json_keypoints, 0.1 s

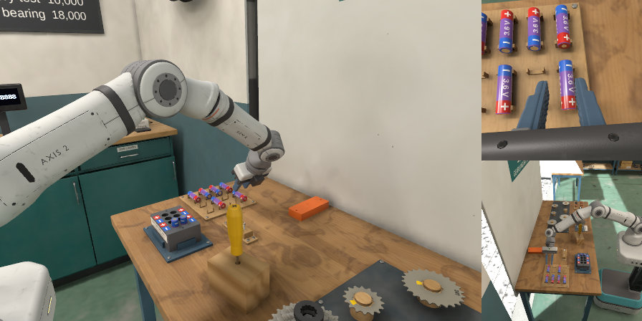R 686 393 65, -11 66 -74, 99 17 1, 28. Camera 320 -433 446, 39 87 -31, 91 -42 -3
{"arm": {"points": [699.3, 313.9, 154.1, 663.0, 389.1, 64.6, 709.9, 397.1, 65.0]}}

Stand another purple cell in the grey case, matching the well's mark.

{"arm": {"points": [704.8, 313.6, 136.9, 668.5, 393.7, 51.8, 715.6, 401.3, 52.3]}}
